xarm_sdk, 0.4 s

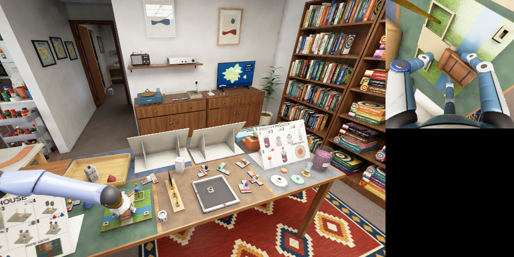R 467 -474 63, 45 1 -89, -89 -7 -45, 60, tips 0 -44 147, 31 17 153, -31 18 153. Base. Camera -126 -717 801, 87 -17 -47, -20 -98 -2
arm.set_servo_cartesian([467.5, -474.2, 63.3, -153.5, -1.4, -86.4])
arm.set_gripper_position(362)
arm.move_thumb(0.0, -43.5, 146.7)
arm.move_index(31.0, 17.1, 152.9)
arm.move_middle(-30.9, 18.0, 153.0)
base.move(0.0, 0.0, 0.0)

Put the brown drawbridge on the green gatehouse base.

arm.set_servo_cartesian([467.4, -474.8, 58.0, -152.5, -0.1, -86.6])
arm.set_gripper_position(269)
arm.move_thumb(0.0, -43.1, 146.6)
arm.move_index(23.2, 16.5, 151.7)
arm.move_middle(-22.5, 16.5, 151.6)
base.move(-0.1, 0.2, 0.0)
